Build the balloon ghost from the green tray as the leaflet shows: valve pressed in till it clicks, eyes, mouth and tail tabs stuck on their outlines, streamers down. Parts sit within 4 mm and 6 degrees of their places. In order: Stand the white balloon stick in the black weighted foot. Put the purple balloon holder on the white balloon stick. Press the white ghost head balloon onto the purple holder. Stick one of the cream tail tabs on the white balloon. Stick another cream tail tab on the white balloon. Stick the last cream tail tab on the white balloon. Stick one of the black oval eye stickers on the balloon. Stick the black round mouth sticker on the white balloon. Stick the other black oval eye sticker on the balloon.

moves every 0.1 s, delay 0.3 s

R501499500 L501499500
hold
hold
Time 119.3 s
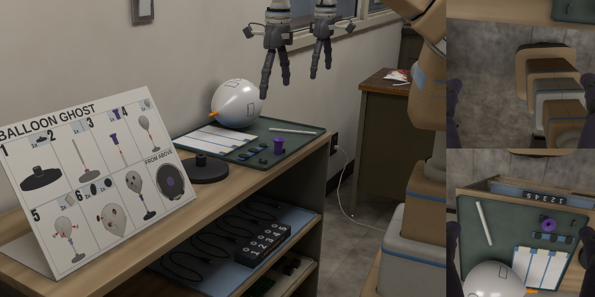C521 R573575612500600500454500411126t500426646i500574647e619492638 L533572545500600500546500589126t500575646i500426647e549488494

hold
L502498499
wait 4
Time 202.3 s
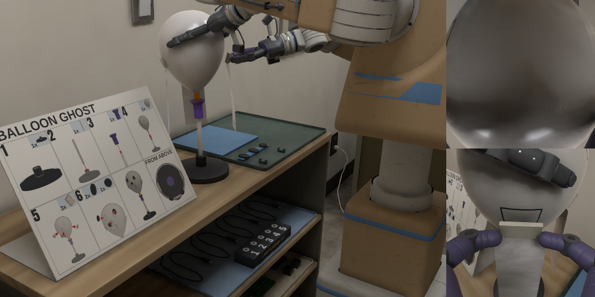C521 R504562578405523480482508598035t500474630i500525631e621569602 L485549572437551559432500427126t500591634i500411636e500507488

R494497498e492497502
R496497498
Li500505503
Lt500496503
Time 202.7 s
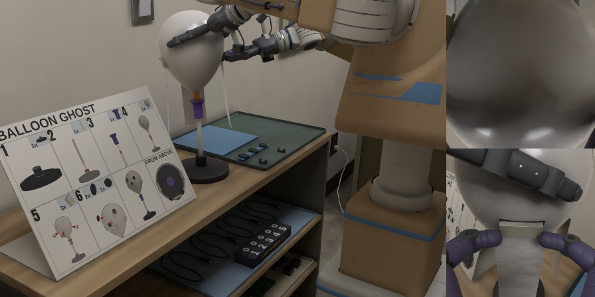C521 R500561578405523480482508598035t500474630i500526631e617568602 L485549572437551559432500427126t500592634i500413637e500507488

hold
Li500503502
hold
hold
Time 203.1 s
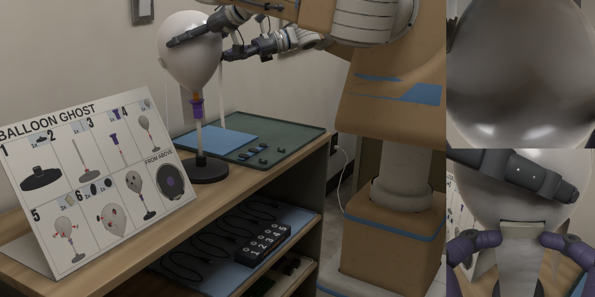C521 R500561578405523480482508598035t500474629i500526631e617568602 L485549572437551559432500427126t500592634i500414638e500507488

hold
Rt500504499i500492497
Rt500501500i500498500
Rt500498500i500501500 Lt500495503
Rt500496500i500504500
R500498497t500494501i500507501 Li500503501
Rt500494502i500508502
hold
Ri500502500
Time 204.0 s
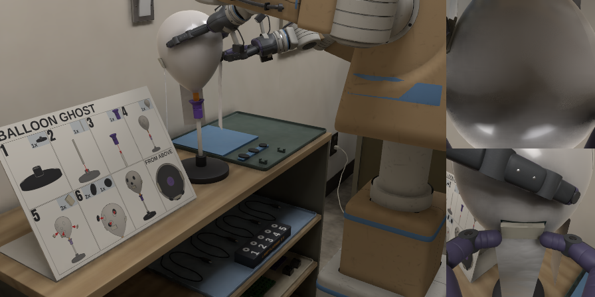C521 R500560578405523480482508598040t500471630i500528631e617568602 L485549572437551559432500427126t500591635i500413638e500507488

R503499499i500499499
R512502500
R520504502501500500500i500499500
R524506504503498500500 L501499498
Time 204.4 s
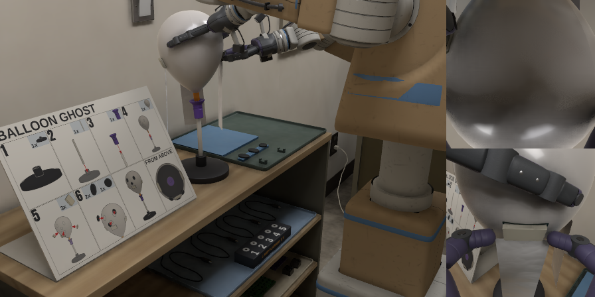C521 R500560578405523480482508598051t500467631i500534632e617568602 L485549572437551558432500427126t500591635i500412637e500507488

R521509506506495499500
R512512509512491497500
R502514511518487496500
R496519514522484497500
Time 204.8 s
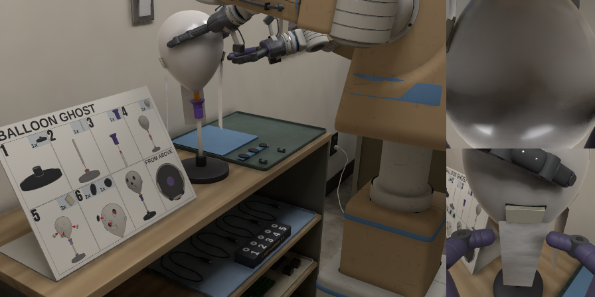C521 R509563579405524479480505598050t500467632i500533632e627568605 L485549572437551558432500427126t500590635i500412637e500507488

R494523517524482497500
R494525519524481498500
R494526519524481499500
R496527518524482499500
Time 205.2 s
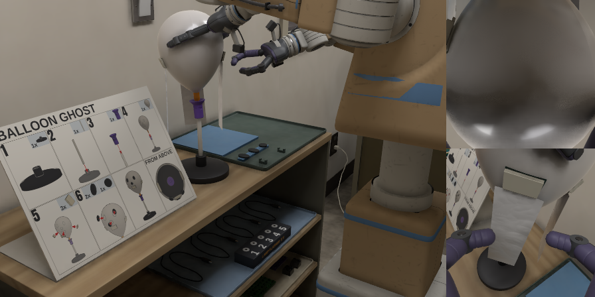C521 R509571585412535469461481590050t500466632i500533632e623560611 L485549572437551558432500427126t500590635i500412637e500507488

R497528518524482500500
R499528517524481500500
R501527515524481500500
R503526514525482500500
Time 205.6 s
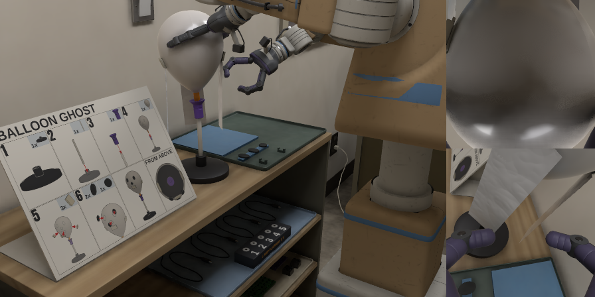C521 R507584593422549460438453563050t500467632i500533632e615552614 L485549572437551558432500427126t500590635i500412637e500507488

R504524512525482501500
R507523510524481500500
R509521508524482499500
R512520506525482499500
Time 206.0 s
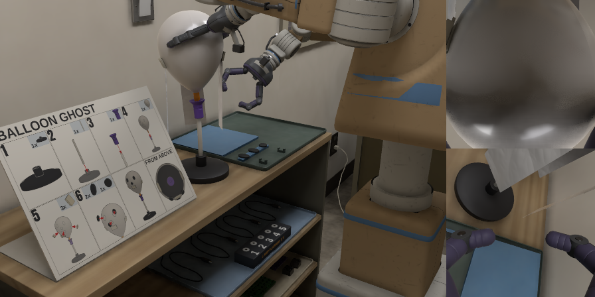C521 R508598601434564460426435518050t500467632i500533632e607545615 L485549572437551558432500427126t500590635i500412637e500507488

R514518503525482498500
R516515500525483497500
R517512498525483496500
R518510496524484495500e497490502
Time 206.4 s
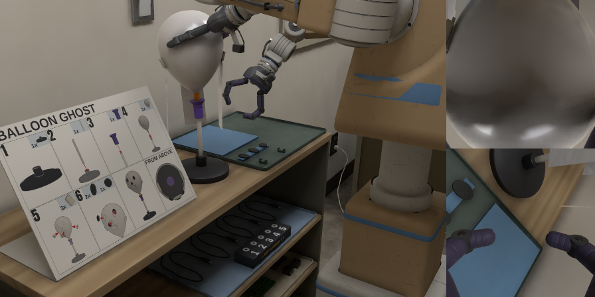C521 R512607604444576467425436480050t500466632i500533632e604542615 L485549572437551558432500427126t500590635i500412637e500507488

R519509493525484493500
R519506491525486491500
R518506489524488490500
R515508489524489488500
